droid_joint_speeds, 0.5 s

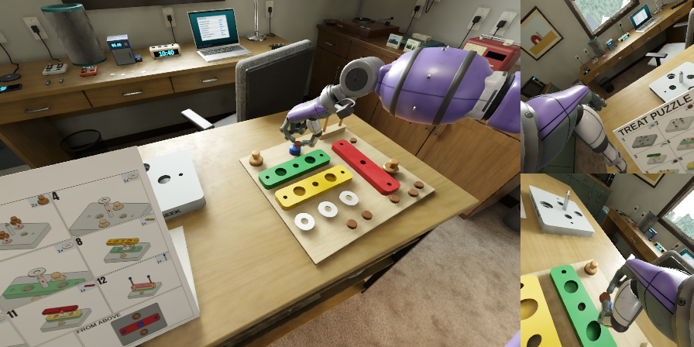R joints 112 74 -88 95 96 -48 -15, 548 -345 78, 0 0 -100, 85 53 0, 8, tips 18 30 107, 18 62 108, 6 44 64, -10 42 57. L joints 143 82 -70 105 89 -95 23, 453 398 348, 0 0 -100, -100 0 0, 96, tips 15 12 123, 21 -106 124, 4 -106 125, -13 -107 122. Torso joints 360. Base. Head -27 45. Camera 178 -37 441, 62 -32 -71, -46 -89 0

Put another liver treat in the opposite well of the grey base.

[0.10, -0.54, -0.07, 0.00, -0.47, -0.03, 0.74, 1.00, 0.000, 0.000, 0.000, 0.000, 0.000, 0.000, 0.000, 0.000, 0.000, 0.000, 0.000, 0.000, -0.01, 0.00, 0.00, 0.01, 0.00, 0.01, 0.00, 0.00, 0.000, 0.000, 0.000, 0.000, 0.000, 0.000, 0.000, 0.000, 0.000, 0.000, 0.000, 0.000, 0.002, 0.000, 0.000, 0.000, 0.00, 0.00]
